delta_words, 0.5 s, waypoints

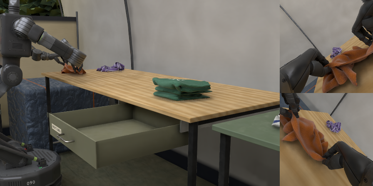R -460 246 2296, 5 100 5, 62 -7 78, 0, tips 15 38 125, 21 52 126, 4 53 126, -13 47 122, -28 48 110. L -571 210 2455, 63 73 26, -68 68 -28, 0, tips 16 -36 125, 21 -50 126, 4 -50 127, -13 -47 122, -27 -49 109. Base. Camera 1062, 0 18 98, 100 0 0

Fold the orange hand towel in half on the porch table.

R right 13 up 51 near 1 tipaway 4 tipright 4t506544473i497473486m501486492r500500500l500500500 L right 12 up 41 away 6 tipnear 2 cw 2 tipleft 4t505454473i497527486m501516491r500499500l500500500 B500500500
